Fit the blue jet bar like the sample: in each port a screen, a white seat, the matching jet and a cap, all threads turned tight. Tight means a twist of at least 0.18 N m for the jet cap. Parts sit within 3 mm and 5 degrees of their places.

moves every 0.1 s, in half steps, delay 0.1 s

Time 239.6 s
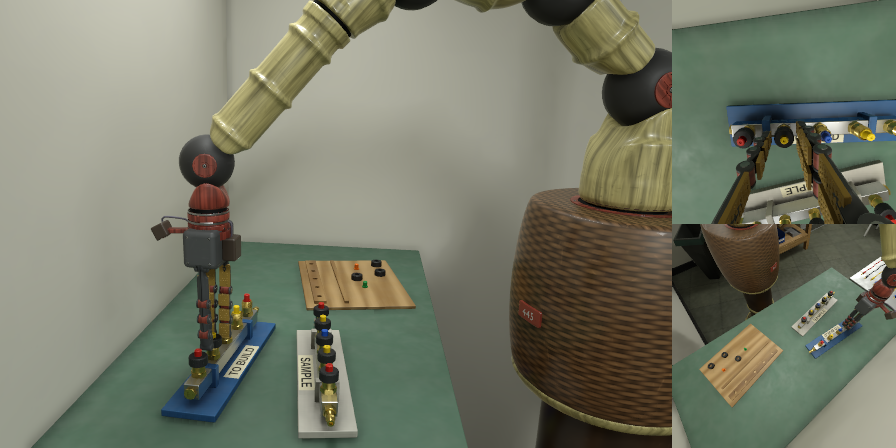C514 R452599463500600500515500599036e529459473

R503496501
hold
hold
hold
hold
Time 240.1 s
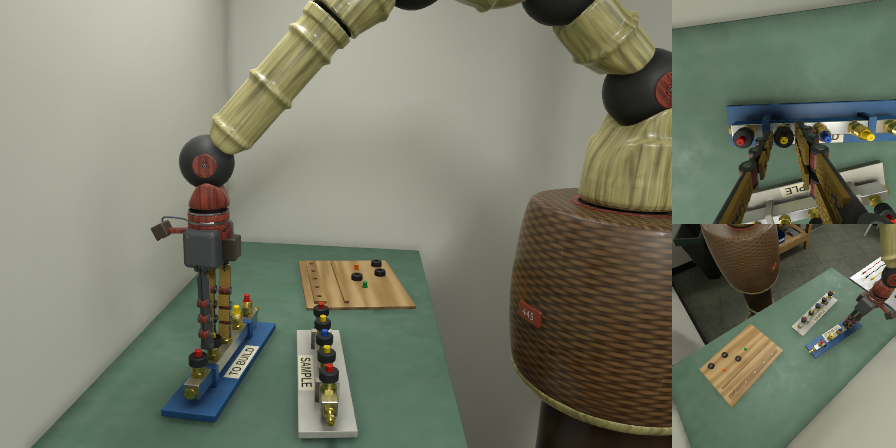C514 R452600463500600500515500599029e529459473

hold
R503496501500500500494
hold
R503496501500526500500
R503496501500568500500
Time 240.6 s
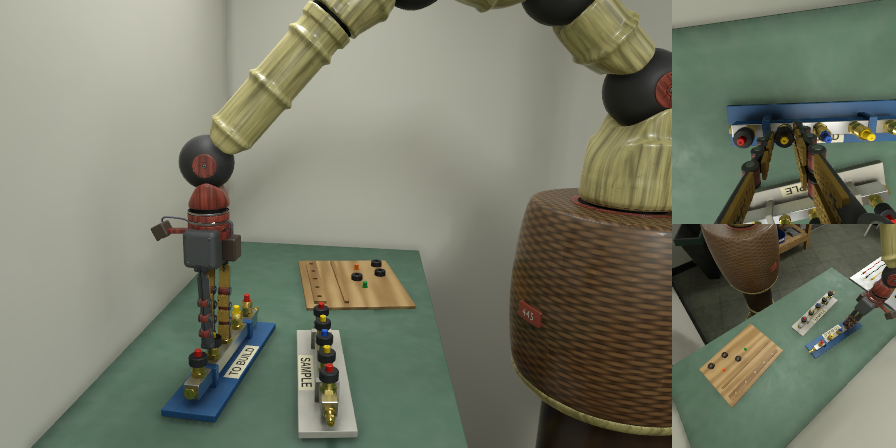C514 R452600463500600500515500599027e529459473

R503496501500598500500
R503496501500608500500
R503496501500610500500
R503496501500610500500
R503496501502610499500
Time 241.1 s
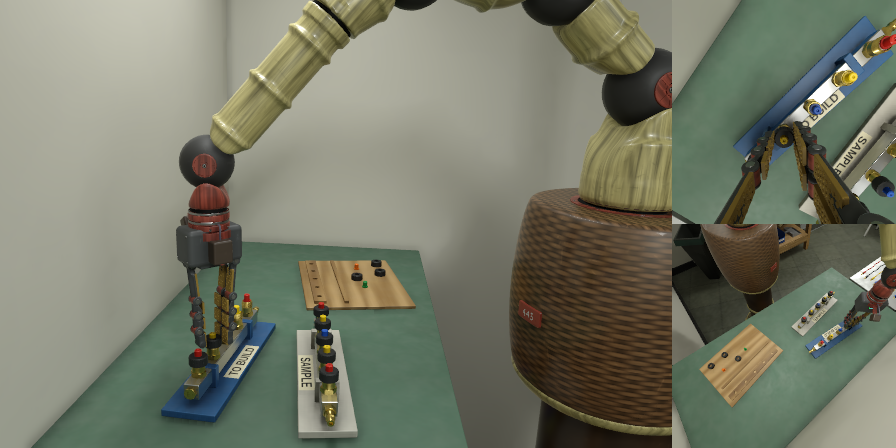C514 R452600463500600500584500554027e529459473

R503496501502610499500
R503496501501610502500
R503496501500610500500
R503498501500610500500
R503498501500610500500
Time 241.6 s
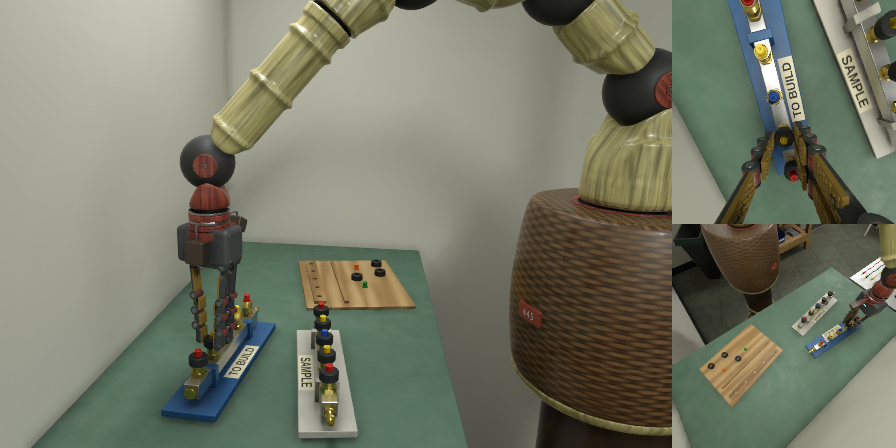C514 R452600463500600500590500456027e529459473

R503498501502608499500
R503498501502608499500
R503498501500610500500
R503498501501610502500
R503498501501610502500
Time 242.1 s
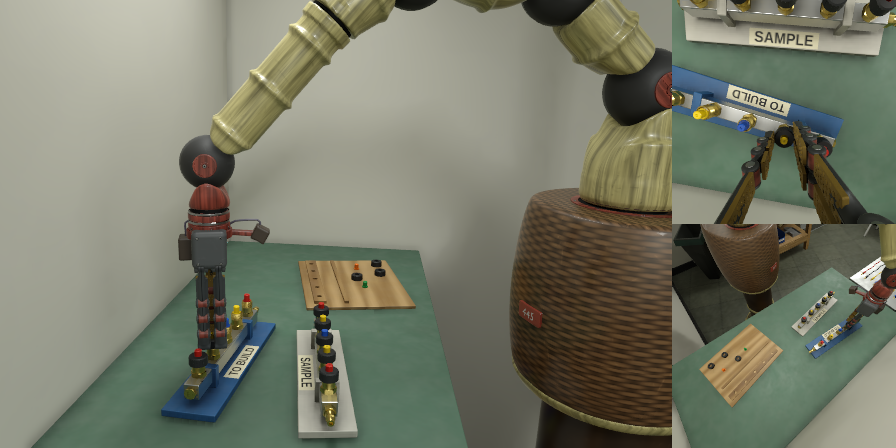C514 R452600463500600500509500400027e529459473

R503498501500610500500
R503498501502610499500
R503498501502610499500
R503498501502610499500
R503498501502610499500
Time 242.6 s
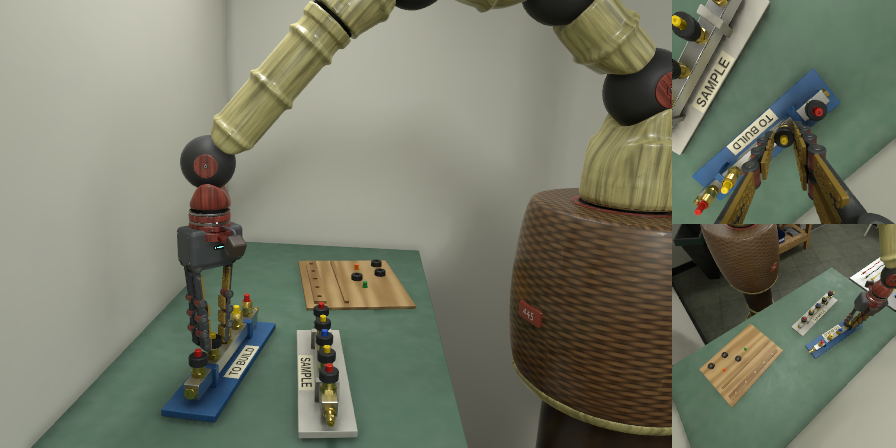C514 R452600463500600500414500450027e529459473

R503498501502610499500
R503498501500608500500
R503498501500608500500
R503498501500610500500
R503498501502610499500
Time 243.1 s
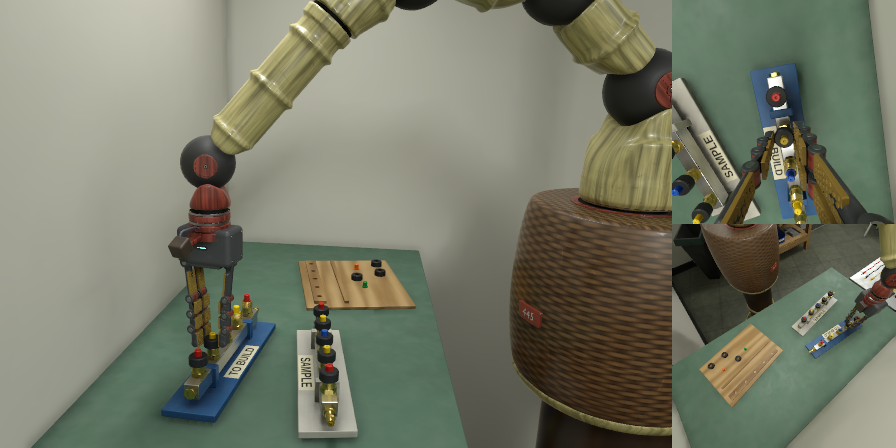C514 R452600463500600500408500538027e529459473

R503498501502610499500
R503498501500586500500
R503498501500542500500
hold
hold
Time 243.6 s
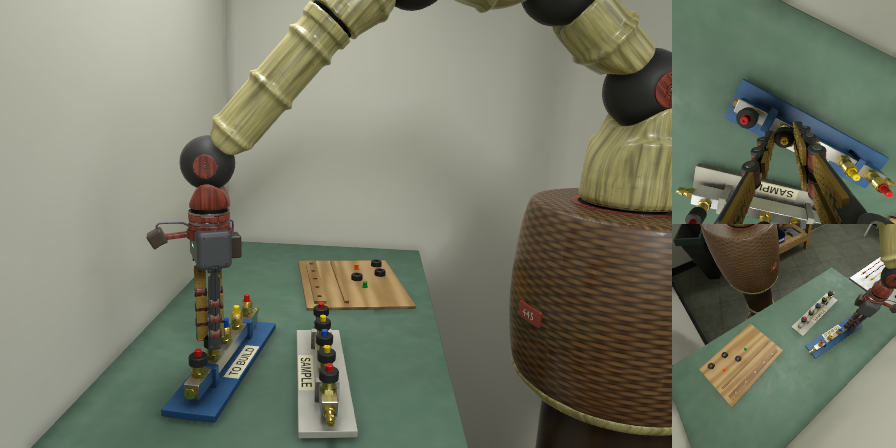C514 R452600463500600500463500593027e529459473

R503496501500500500510
R503496501500500500509
hold
hold
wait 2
R503496501500492500500
